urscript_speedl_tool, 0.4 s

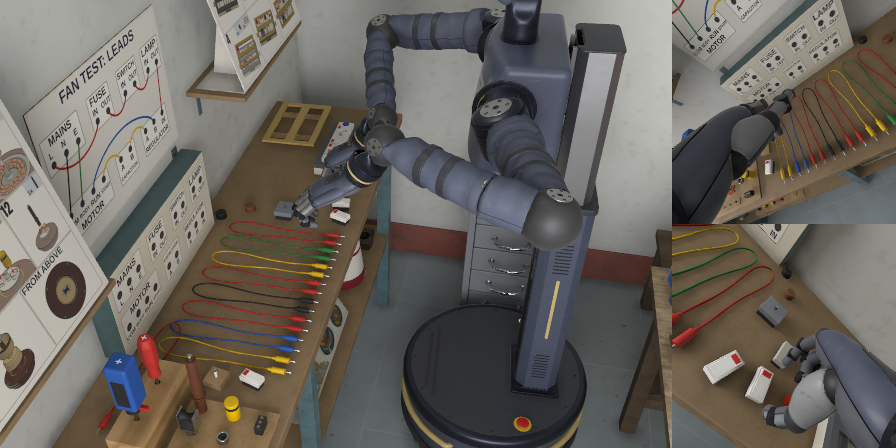R -24 1089 1505, 0 100 1, -99 0 11, 36, tips 15 12 124, 15 82 126, 6 43 74, -10 40 66, -22 39 60. L -38 878 1100, 0 100 0, 98 0 -19, 0, tips 64 -96 80, 23 -80 105, 5 -84 111, -13 -78 106, -31 -69 91. Base. Camera 1947, -2 63 78, 100 3 0

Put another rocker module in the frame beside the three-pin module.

speedl(in_tool([0.022, 0.004, 0.023, -0.01, 0.01, -0.02]), a=5) # right
rq_move(160) # right
set_thumb([0.000, 0.000, 0.000]) # right
set_index([0.000, 0.000, 0.000]) # right
set_middle([0.000, 0.000, 0.000]) # right
set_ring([0.000, 0.000, 0.000]) # right
set_little([0.000, 0.000, 0.000]) # right
speedl(in_tool([0.000, 0.000, 0.000, 0.00, 0.00, 0.00]), a=5) # left
rq_move(255) # left
set_thumb([0.000, 0.000, 0.000]) # left
set_index([0.000, 0.000, 0.000]) # left
set_middle([0.000, 0.000, 0.000]) # left
set_ring([0.000, 0.000, 0.000]) # left
set_little([0.000, 0.000, 0.000]) # left
set_base([0.000, 0.000, 0.000])
